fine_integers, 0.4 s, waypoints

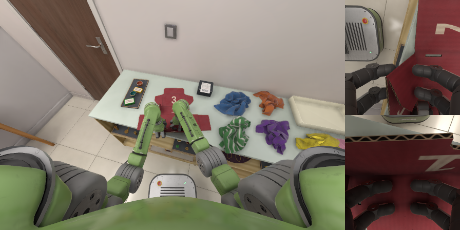R 482 -46 -3, 1 0 -100, 1 100 0, 23, tips 18 -21 128, 18 19 128, -18 18 128, -18 -19 128. L 429 69 37, 0 -13 -99, 100 -1 1, 20, tips 18 20 131, 18 -16 130, -18 -17 130, -18 26 130. Base. Head 0 57. Camera 100 0 764, 54 0 -84, 0 -100 0
48237,-4573,-250,206,31340,-15,2319,1840,-2059,12786,1842,1860,12773,-1842,1832,12800,-1842,-1877,12805,42858,6933,3735,21657,21345,-1372,2045,1815,2001,13053,1842,-1645,13026,-1842,-1714,13048,-1842,2558,13012,0,0,0,13,10008

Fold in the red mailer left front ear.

47866,-4657,-1215,201,31373,27,2909,1840,-2182,12984,1842,2110,12968,-1842,2127,12990,-1842,-2214,13044,42617,6370,3633,21671,21335,-1414,861,1815,1513,13058,1842,-856,13029,-1842,-1246,13062,-1842,2512,12995,10,36,1,-166,10050
